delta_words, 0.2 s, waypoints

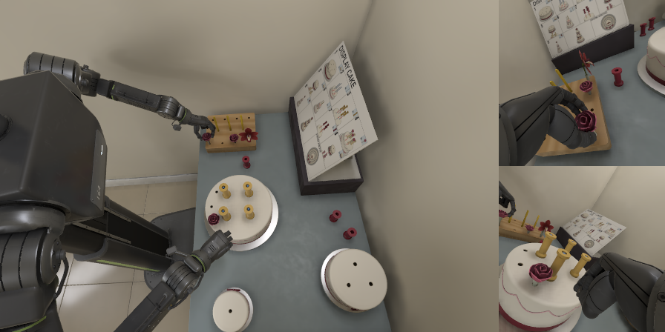R -144 791 159, 13 92 37, 71 -35 61, 0, tips 18 37 68, 15 38 104, 5 37 62, -8 34 56, -19 32 50. L -246 852 594, 10 96 -26, -93 0 -36, 33, tips 13 -15 104, 20 -61 105, 5 -61 105, -8 -34 50, -17 -32 45. Base. Camera 953, -6 89 46, 100 7 0

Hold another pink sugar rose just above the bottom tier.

R right 0t500500500i500502501m500500500r500500500l500500500 L right 10 up 42 near 17 cw 3 close 15t500493499i499503499m500503499r500500500l501500500 B500500500
